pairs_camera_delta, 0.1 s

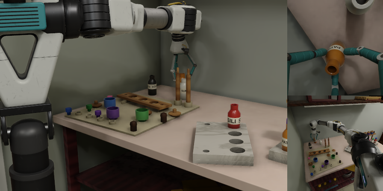R 182 -70 1814, 12 89 43, -97 2 23, 40, tips 0 -26 199, 23 13 199, -23 13 200. Base. Camera 467, -3 -97 -26

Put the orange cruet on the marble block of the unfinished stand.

grip=-7 thumb thumb_x=+0 thumb_y=+2 thumb_z=+0 index index_x=-4 index_y=-2 index_z=+0 middle middle_x=+4 middle_y=-2 middle_z=+0 | base forward=+0 left=+0 turn_left=+0.0
